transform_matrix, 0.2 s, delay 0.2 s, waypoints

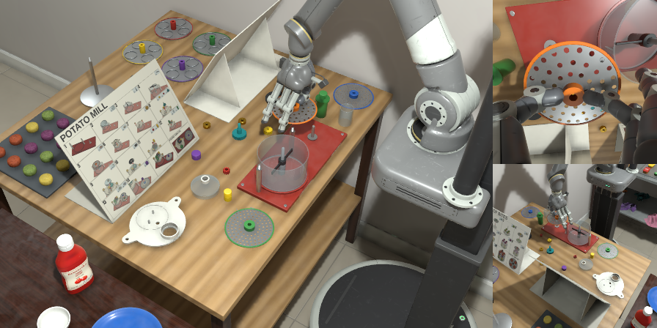R 505 -76 154, 2 3 -100, 15 99 3, 25, tips 0 -27 158, 30 95 176, 0 21 160, -30 100 175. Camera -149 1188 1373, 38 -58 -72, -84 -55 0
matrix: -0.988 0.151 0.016 0.505 0.152 0.988 0.029 -0.076 -0.011 0.031 -0.999 0.154; gripper: 0.025; thumb: 0.000 -0.027 0.158; index: 0.030 0.095 0.176; middle: 0.000 0.021 0.160; ring: -0.030 0.100 0.175

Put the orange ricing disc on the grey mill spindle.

matrix: -0.985 -0.172 0.001 0.468 -0.172 0.985 0.030 0.018 -0.006 0.030 -1.000 0.164; gripper: 0.010; thumb: 0.000 -0.022 0.156; middle: 0.000 0.014 0.156; ring: -0.030 0.101 0.174
